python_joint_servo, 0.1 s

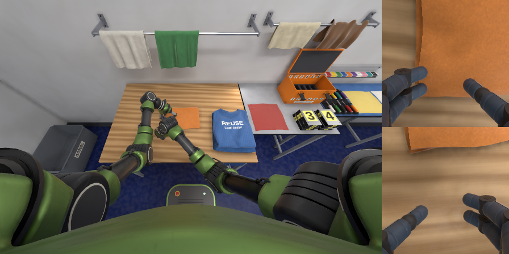R joints -43 17 85 19 -74 126, 470 154 892, 18 -13 -97, 4 -99 14, 43, tips 0 -31 146, 12 30 147, -12 30 147. L joints 3 25 70 46 -95 93, 621 159 892, 1 -10 -99, 3 -99 10, 44, tips 0 31 146, 12 -30 147, -12 -30 147. Torso joints 693. Base. Head 0 60. Camera 94 0 1682, 50 0 -87, 0 -100 0
right.servo_j([-0.758, 0.290, 1.487, 0.326, -1.298, 2.206])
right.gripper.move(0.043)
right.move_thumb(0.000, -0.031, 0.146)
right.move_index(0.012, 0.030, 0.147)
right.move_middle(-0.012, 0.030, 0.147)
left.servo_j([0.058, 0.443, 1.221, 0.804, -1.650, 1.618])
left.gripper.move(0.044)
left.move_thumb(0.000, 0.031, 0.146)
left.move_index(0.012, -0.030, 0.147)
left.move_middle(-0.012, -0.030, 0.147)
torso.move(0.693)
base.move(0.000, 0.000, 0.000)
head.move(-0.002, 1.049)

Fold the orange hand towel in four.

right.servo_j([-0.754, 0.301, 1.469, 0.331, -1.295, 2.202])
right.move_thumb(0.000, -0.030, 0.146)
right.move_index(0.012, 0.029, 0.147)
right.move_middle(-0.012, 0.029, 0.147)
left.servo_j([0.059, 0.454, 1.197, 0.804, -1.644, 1.612])
base.move(0.028, 0.007, 0.000)
